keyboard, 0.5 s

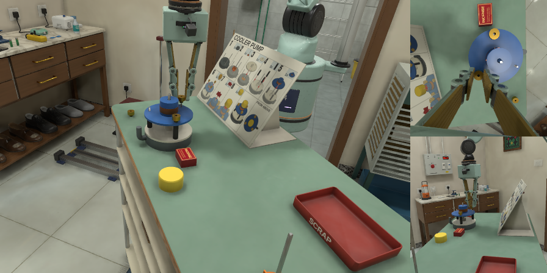R -45 354 869, 0 100 0, -99 0 -15, 22. Camera 499, 4 50 86, 100 -8 0

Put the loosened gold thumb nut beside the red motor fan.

> a11 r41 w24 e8 x22
